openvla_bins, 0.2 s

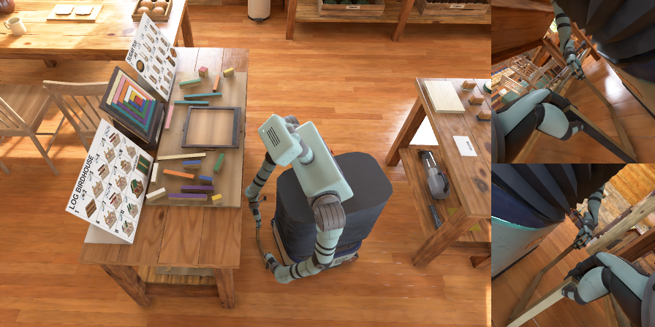R 74 372 2028, 5 83 56, 14 55 -82, 7, tips 12 30 104, 19 48 106, 3 51 106. L 127 534 1900, -12 31 94, 55 81 -20, 3, tips 13 -32 103, 19 -49 106, 3 -45 105. Base. Camera 2048, -1 -60 -80

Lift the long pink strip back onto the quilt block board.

128 128 128 128 128 128 0 128 128 128 128 128 128 128 128 128 128 128 128 128 128 128 0 128 128 128 128 128 128 128 128 128 128 128 128
